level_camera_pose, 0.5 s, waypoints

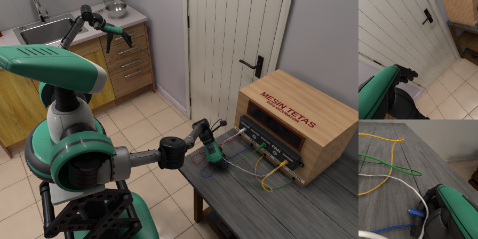R 174 1044 768, 52 85 1, 1 0 -100, 2, tips 18 34 106, 18 59 108, 7 43 68, -10 41 61, -21 39 55. L -335 661 1218, 0 100 0, -90 0 -43, 96, tips 15 12 123, 21 -106 124, 4 -106 125, -13 -107 122, -28 -104 102. Base. Camera 1043, -3 69 72, 100 5 0
R543761442552585501501500400002t500500500i500500500m500500500r500500500l500500500 L416665554500600500410500457096t500500500i500500500m500500500r500500500l500500500 B500500500

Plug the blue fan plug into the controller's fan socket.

R536755428552585507514500401000t501508497i502490495m500501496r500501497l500501498
